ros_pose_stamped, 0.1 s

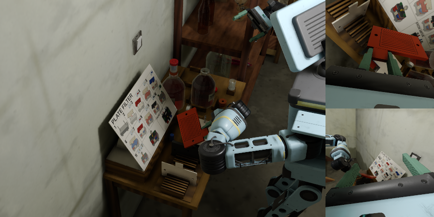R 393 -169 578, 47 88 -7, 81 -40 43, 110. L 413 146 216, 59 13 -80, 59 -74 32, 35. Base. Camera 67 1290 1544, 31 -64 -71, -90 -44 0
right_pose: {position: {x: 0.3934, y: -0.1693, z: 0.5775}, orientation: {x: -0.528, y: -0.506, z: -0.647, w: 0.214}}
right_gripper: {position: 0.1100}
left_pose: {position: {x: 0.4128, y: 0.1456, z: 0.2162}, orientation: {x: 0.879, y: 0.354, z: 0.314, w: 0.054}}
left_gripper: {position: 0.0350}
base: {forward: 0.0000, left: 0.0000, turn_left: 0.000}

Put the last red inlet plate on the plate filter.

right_pose: {position: {x: 0.3931, y: -0.1695, z: 0.5778}, orientation: {x: -0.528, y: -0.506, z: -0.647, w: 0.214}}
left_pose: {position: {x: 0.4116, y: 0.1332, z: 0.2094}, orientation: {x: 0.882, y: 0.296, z: 0.366, w: 0.038}}
left_gripper: {position: 0.0252}
